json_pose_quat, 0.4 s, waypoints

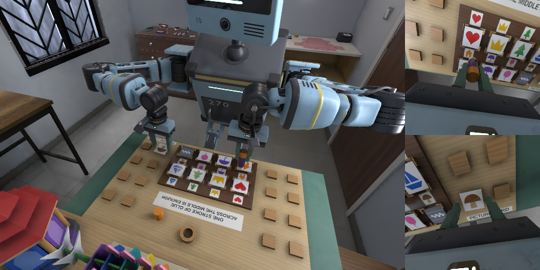R 377 -214 899, 0 0 -100, -7 -100 0, 58. L 407 101 967, 1 0 -100, 0 -100 0, 24. Base. Camera 880 101 1434, -74 -22 -64, -30 95 2
{"right": {"position": [0.377, -0.214, 0.899], "rotation": [0.001, -0.999, 0.037, -0.001], "gripper": 0.058}, "left": {"position": [0.407, 0.101, 0.967], "rotation": [0.001, 1.000, 0.001, 0.004], "gripper": 0.024}, "base": [0.000, 0.000, 0.000]}

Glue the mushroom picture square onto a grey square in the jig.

{"right": {"position": [0.377, -0.214, 0.887]}, "left": {"position": [0.406, 0.101, 0.967], "gripper": 0.015}}
